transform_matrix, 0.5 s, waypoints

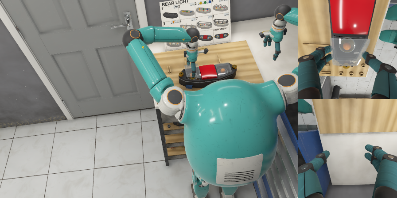R 403 -317 1043, 1 0 -100, 100 4 1, 89, tips 0 -54 145, 12 52 147, -12 52 146. L 388 99 994, 0 0 -100, -100 -1 0, 72, tips 0 45 145, 12 -44 146, -12 -44 146. Base. Camera -637 251 2099, 61 7 -79, -5 -99 -12
right matrix: -0.042 0.999 0.005 0.403 0.999 0.042 0.000 -0.317 -0.001 0.005 -1.000 1.043; gripper: 0.089; thumb: 0.000 -0.054 0.145; index: 0.012 0.052 0.147; middle: -0.012 0.052 0.146
left matrix: 0.014 -1.000 -0.003 0.388 -1.000 -0.014 0.003 0.099 -0.003 0.003 -1.000 0.994; gripper: 0.072; thumb: 0.000 0.045 0.145; index: 0.012 -0.044 0.146; middle: -0.012 -0.044 0.146
base: 0.000 0.000 0.000

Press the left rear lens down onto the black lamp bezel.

right matrix: -0.042 0.999 0.003 0.403 0.999 0.042 -0.001 -0.317 -0.001 0.003 -1.000 1.042; index: 0.012 0.053 0.146; middle: -0.012 0.053 0.146
left matrix: 0.013 -1.000 -0.006 0.388 -1.000 -0.013 0.003 0.099 -0.003 0.006 -1.000 0.983; gripper: 0.057; thumb: 0.000 0.010 0.137; index: 0.012 -0.015 0.141; middle: -0.012 -0.014 0.140
